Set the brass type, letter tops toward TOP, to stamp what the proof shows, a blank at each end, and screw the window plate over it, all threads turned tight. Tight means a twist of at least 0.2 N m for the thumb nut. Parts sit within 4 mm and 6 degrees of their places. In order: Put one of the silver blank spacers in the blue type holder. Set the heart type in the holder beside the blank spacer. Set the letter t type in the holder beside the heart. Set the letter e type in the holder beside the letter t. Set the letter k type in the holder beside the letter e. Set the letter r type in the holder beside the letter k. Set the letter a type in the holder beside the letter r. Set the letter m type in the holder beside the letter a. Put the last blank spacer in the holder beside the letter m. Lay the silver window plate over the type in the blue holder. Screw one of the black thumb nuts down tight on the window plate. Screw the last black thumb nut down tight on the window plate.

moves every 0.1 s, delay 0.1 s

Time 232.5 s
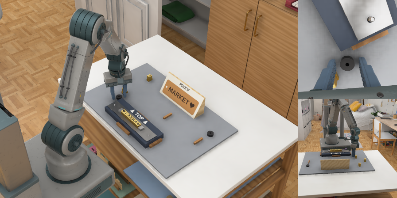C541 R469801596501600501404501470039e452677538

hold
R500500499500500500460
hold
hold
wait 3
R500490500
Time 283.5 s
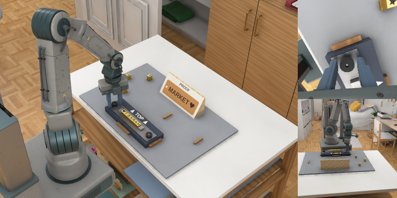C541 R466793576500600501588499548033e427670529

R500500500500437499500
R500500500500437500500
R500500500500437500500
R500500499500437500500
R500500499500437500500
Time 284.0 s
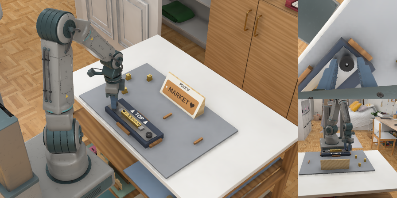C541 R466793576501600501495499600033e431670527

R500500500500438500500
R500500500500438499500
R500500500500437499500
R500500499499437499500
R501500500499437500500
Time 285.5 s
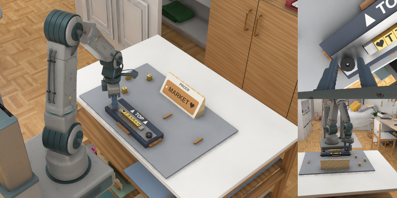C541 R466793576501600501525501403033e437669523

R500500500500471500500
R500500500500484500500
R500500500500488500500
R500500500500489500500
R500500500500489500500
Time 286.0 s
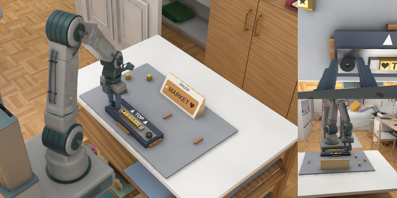C541 R466793576501600501572500430033e438669523

R500500500500489500500
R500500500500489500500
R500500500500489500500e507500496
R500500500500489500500e514500493
R501500499500488500500e518501491
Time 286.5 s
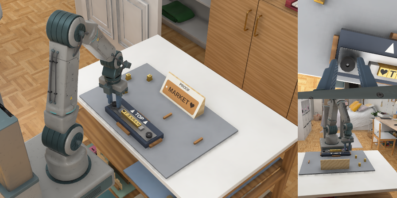C541 R466793576501600501584500446033e440669522

R500500500500487500500e521502490
R500500500500486500500e523503489
R500500500500485500500e525503489
R500500500500485500500e525504489
R500500500500488500500e520504491
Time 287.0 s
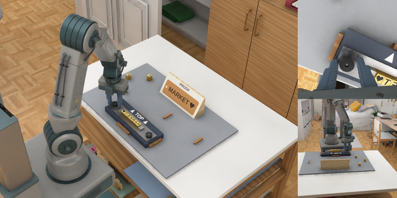C541 R466793576501600501594500467033e450670517

hold
hold
hold
R500500500500500500467
hold
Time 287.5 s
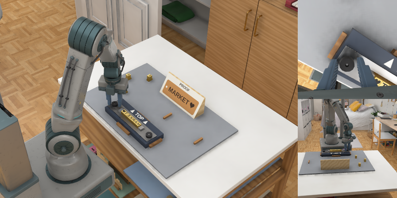C541 R466793576501600501597499477033e456671515

hold
hold
R500499500500510500500e503501498
R500499500500527500500
R500500500500544500500
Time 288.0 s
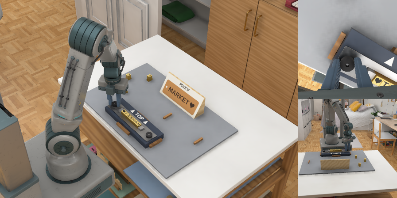C541 R466793576501600501596499473024e456672515

R500500500500555500500
R500500500501560500500
R500500500501562500500
R500500500501563500500
R500500500501563501500
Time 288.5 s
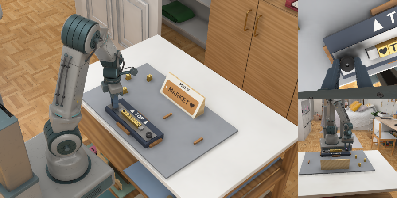C541 R466793576501600501524501403024e450670517

R500500500501563501500
R500500500501563500500
R500500500500563500500
R500500500500563500500
R500500500501563500500
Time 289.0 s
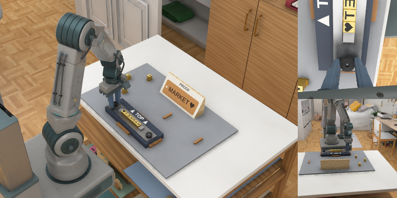C541 R466793576501600501423501436024e446670519

R500500500501562500500
R500500500501562500500
R500500500500563501500
R500500500500563501500
R500500500501563500500
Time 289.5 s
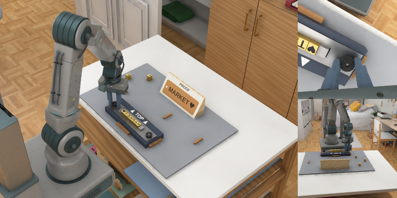C541 R466793576501600501405501530024e444670521

R500500500501563500500
R500500500501563501500
R500500500501563501500
R500500500501563501500
R500500500501563501500
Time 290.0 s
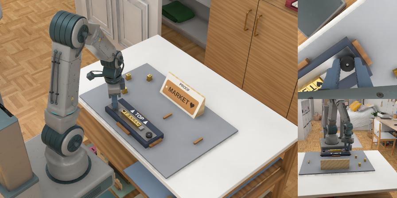C541 R466794576501600501496499600024e441670522

R500500500501563500500
R500500500501563500500
R500500500501563500500
R500500500501562500500
R500500500500562500500
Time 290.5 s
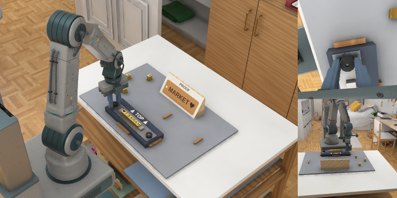C541 R466794576501600501588499547024e439669523

R500500500500552500500
R500500500500534500500
R500500500500519500500
R500499500500513500500
R500499500501512500500
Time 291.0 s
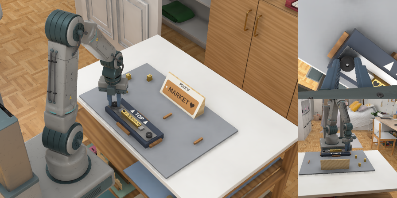C541 R466794576501600501598499482024e438669524

R500500500501512500500
R500500500500512500500
R500500500500512500500e494500504
R500500500500512500500e487501508
R500500500500512501500e483501510
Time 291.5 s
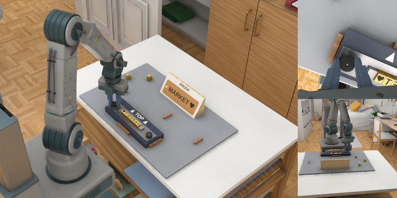C541 R466794576501600501592499461024e437669524

R500500500500513501500e480502511
R500500500500515500500e477503513
R500500500500516500500e474504515
R500500500500517500500e473506517
R500500501500514500500e478506513
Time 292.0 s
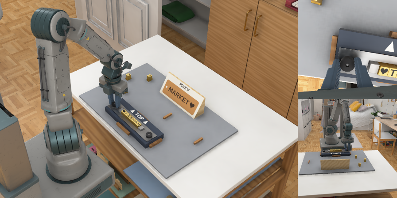C541 R466794576501600501579500439024e426671530

hold
hold
hold
R500500501500500500510
R500500501500500500509
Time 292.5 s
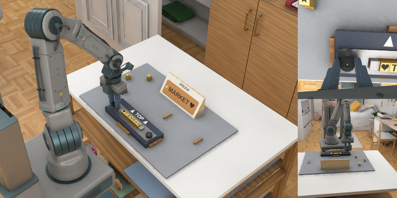C541 R466794576501600501573500431025e420672533

R500500500
hold
R500500499500490500500e497500502
R500500500500473500500
R500500500500456500500
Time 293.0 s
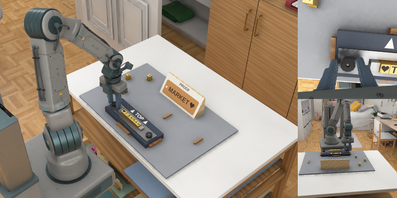C541 R466794576501600501579500439033e420672534

R501500500500445500500
R501499499500440500500
R500500500500438499500
R500500500500437499500
R500500500500437500500
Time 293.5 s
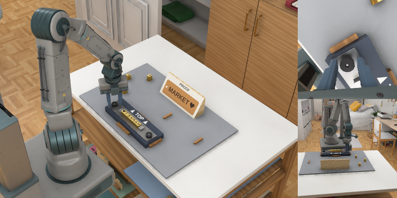C541 R466794576501600501594499534033e426671530

R500499500500437500500
R500500500500437500500
R500500499500438500500
R500500499500438500500
R500500500500437499500
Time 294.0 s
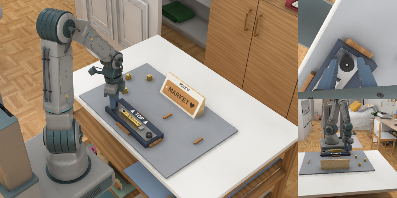C541 R466794576500600501511499599033e431670527

R500500500500437499500
R500500500499437500500
R500500499499437500500
R500500500500437500500
R500500500500438499500
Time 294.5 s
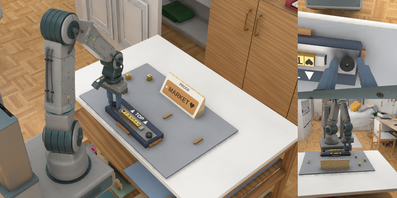C541 R466794576501600501415500553033e434670526

R500500500500438499500
R500500500500437500500
R500500500500437500500
R500500500500437500500
R500500500500437499500e500500499
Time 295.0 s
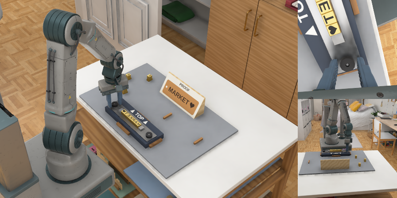C541 R466794576501600501415501448033e436669524

R501499500500437499500
R500499500500437499500
R501500500500438500500
R500500500500438500500
R500500500500437499500
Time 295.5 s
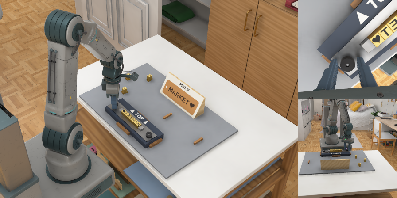C541 R466794576501600501509501400033e438669524

R500500499500448499500
R500500500500467500500
R500500500500482500500
R500500500500488500500
R500500500500489500500
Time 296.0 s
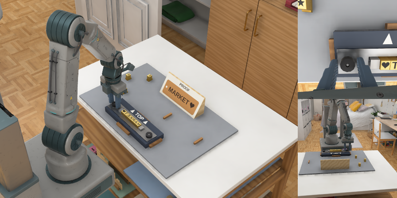C541 R466794576501600501569500428033e439669523

R500500500500488500500
R500500500500488500500
R500500500500489500500
R500500500500489500500e506500498
R500500499500488500500e513500494
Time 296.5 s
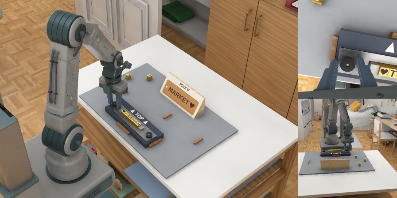C541 R466794576501600501583500444033e439669523

R501500499500488500500e518501491
R501500500500487500500e521502490
R500500500500486500500e523503489
R499500500500485500500e524504489
R500500500500485500500e525505489
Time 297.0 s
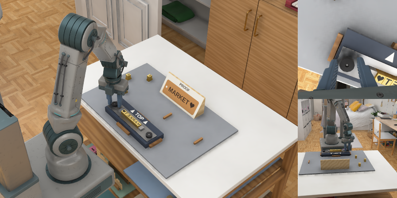C541 R466794576501600501594500465033e448670518

R500499501500489500500e519504491
R500499500500495500500
hold
hold
R500501500500500500467
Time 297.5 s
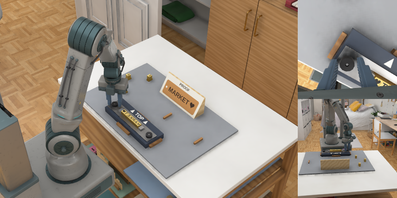C541 R466793576501600501597499477033e455671515

hold
hold
R500500500
hold
R500500500500511500500e503501499
R500500500500528500500
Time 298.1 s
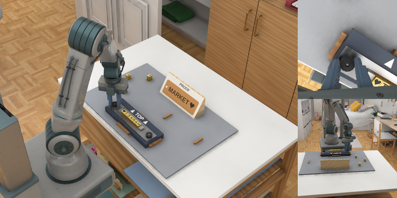C541 R466793576501600501597499476024e455671515

R500500500500545501500
R500500500500556501500
R500500500501561500500
R500500500501563500500
R500500500501563500500
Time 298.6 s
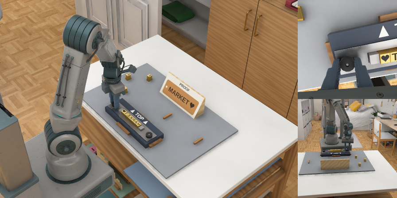C541 R466794576501600501543500410024e452671517

R500500500501563501500
R500500500501563501500
R500500500501563500500
R500500500500562500500
R500500500500562500500
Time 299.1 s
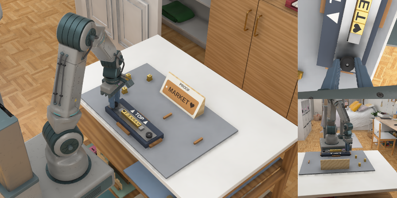C541 R466794576501600501438501422024e447670519

R500500500501563500500
R500500500501563500500
R500500500501563500500
R500500500500563501500
R500500500501563501500
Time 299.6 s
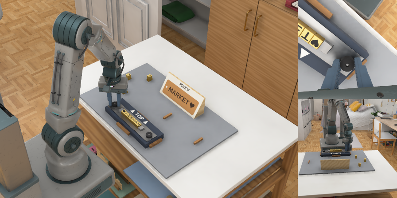C541 R466794576501600501402501522024e444670521

R500500500501563501500
R500500500501563501500
R500500500500563501500
R500500500500562501500
R500500500501563501500
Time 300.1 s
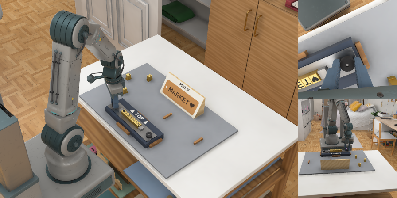C541 R466794576501600501477500597024e442670522

R500500500501563500500
R500500500501563500500
R500500500501563500500
R500500500501563500500
R500500500501562500500
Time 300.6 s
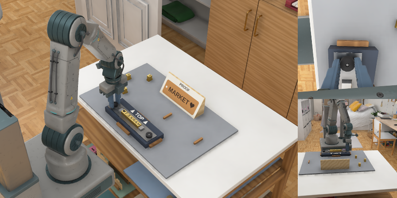C541 R466794576501600501577499564024e440670523

R500500500501562500500
R500500500500550500500
R500500500500532500500
R500500500500518500500
R500500500500513500500
